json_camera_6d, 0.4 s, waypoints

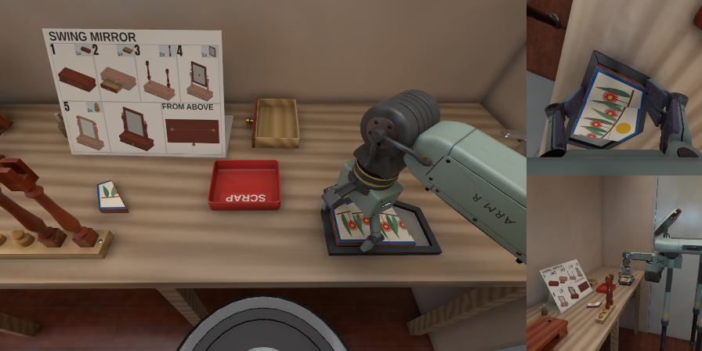R 171 96 501, 0 66 75, -43 -68 59, 95. Base. Head 0 49. Camera 476, 0 -66 -75
{"arm": {"position": [0.171, 0.096, 0.501], "rotation": [-0.901, 0.326, -0.286, -0.434, -0.678, 0.593], "gripper": 0.095}, "base": [0.000, 0.000, 0.000], "head": [-0.002, 0.850]}

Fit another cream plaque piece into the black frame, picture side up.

{"arm": {"position": [0.172, 0.100, 0.506], "rotation": [-0.901, 0.327, -0.285, -0.434, -0.679, 0.592], "gripper": 0.086}, "base": [0.000, 0.000, 0.000], "head": [-0.001, 0.849]}
